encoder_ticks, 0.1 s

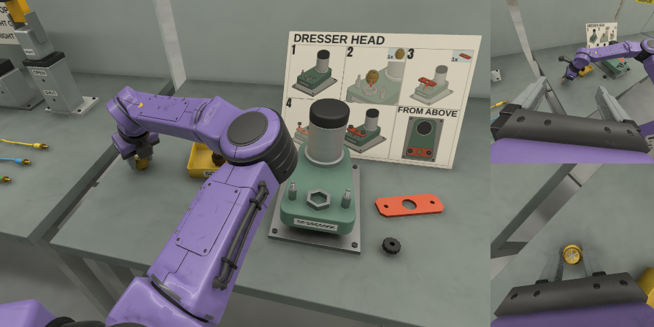R joints -63 138 -118 96 83 65 1, 605 -154 880, 36 22 -91, 52 -85 0, 37. L joints 144 67 77 125 112 46 -11, 427 70 1171, 48 -79 -38, -87 -50 -5, 94. Torso joints 610. Base. Camera -45 -370 1391, 74 -7 -67, -15 -99 -7
1334,3615,704,3139,2996,2789,2060,37,3683,2806,2919,3471,3325,2573,1927,94,610,0,0,2048

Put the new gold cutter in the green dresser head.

1344,3614,708,3137,3001,2802,2050,29,3684,2807,2920,3472,3325,2573,1927,94,610,0,0,2048
